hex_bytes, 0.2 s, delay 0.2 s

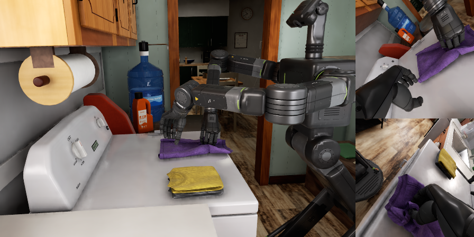R 141 426 1127, -10 96 28, -3 28 -96, 10, tips 16 36 124, 21 62 125, 5 59 125, -13 62 122, -29 63 110. L -21 338 948, -18 98 -1, 31 5 -95, 40, tips 15 -20 125, 21 -74 125, 4 -75 125, -12 -75 122, -28 -77 109. Base. Camera 1353, -1 26 96, 100 2 0

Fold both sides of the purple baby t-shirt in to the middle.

80181E7E8800800800B8580E8128078008008007FD7D980A80080080080080080080080080080080080095D800800800800800800800800800800800800800800800800800800
